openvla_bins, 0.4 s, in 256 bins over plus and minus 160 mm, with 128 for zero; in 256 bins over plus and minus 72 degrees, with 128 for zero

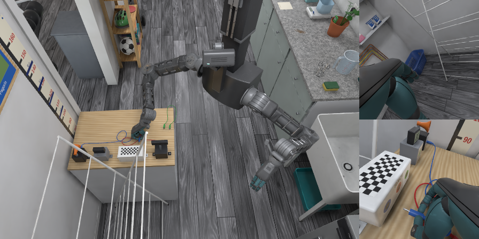R -271 138 1710, 13 78 61, -99 7 12, 1, tips 19 34 106, 19 56 108, 7 45 63, -10 44 55. L 401 296 1280, 2 55 83, 68 -62 39, 96, tips 15 12 123, 21 -106 124, 4 -106 125, -13 -107 122. Base. Camera 1524, -2 -55 -83

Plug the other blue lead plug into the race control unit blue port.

130 146 118 135 128 128 0 128 128 128 128 128 128 128 128 128 128 128 128 128 128 128 128 128 128 255 128 128 128 128 128 128 128 128 128 128 128 128 128 128 128
